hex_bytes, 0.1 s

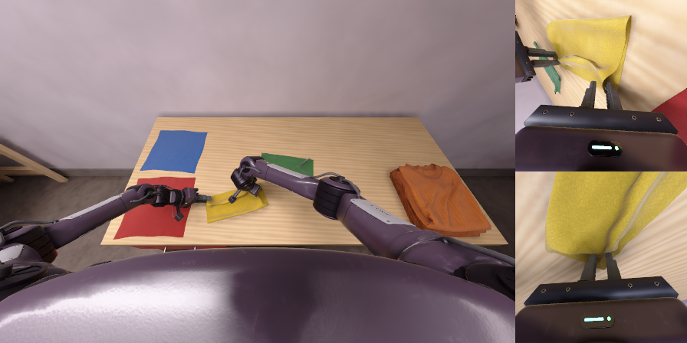R -24 760 367, 17 95 26, -82 -1 58, 18. L -238 762 315, 66 71 24, -69 70 -16, 18. Base. Head 0 58. Camera 1594, 0 85 53, 100 0 0

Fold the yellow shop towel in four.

7F17FD7EC800800800CBF8017FD7E4800800800D02800800800800800
